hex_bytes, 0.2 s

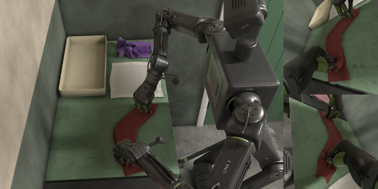R 19 1081 900, -1 100 1, -63 0 -77, 0, tips 15 39 125, 21 52 126, 4 51 126, -12 47 122, -28 49 110. L -50 1080 645, 0 100 -1, 53 -1 -85, 0, tips 14 -39 125, 22 -51 126, 9 -52 126, -12 -47 122, -28 -49 110. Base. Camera 1959, 0 74 68, 100 0 0

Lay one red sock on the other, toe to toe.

8007D57FC800800800FFF7FA7B583D80784D8267F883880D7F381D8017F181C8007FD82A808800800800FFF7F685283680D7C08277F67CA8187F37CC8007F17E4801800800800
